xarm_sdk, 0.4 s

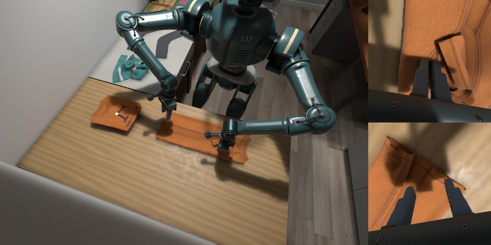R 414 -162 858, 20 -3 -98, -49 -87 -7, 45. L 414 171 810, -1 1 -100, -98 -22 0, 6. Base. Camera 816 183 1673, -43 -25 -87, -52 86 1
right.set_servo_cartesian([414.0, -162.1, 857.8, -175.8, -10.8, -30.0])
right.set_gripper_position(351)
left.set_servo_cartesian([413.5, 170.5, 809.8, 179.8, 0.9, -77.6])
left.set_gripper_position(45)
base.move(0.0, 0.0, 0.0)

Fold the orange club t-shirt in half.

right.set_servo_cartesian([405.0, -164.9, 857.8, -177.5, -12.1, -20.8])
right.set_gripper_position(328)
left.set_servo_cartesian([389.2, 159.5, 809.2, 179.8, 0.9, -77.6])
left.set_gripper_position(61)
base.move(-0.1, 0.0, 0.0)
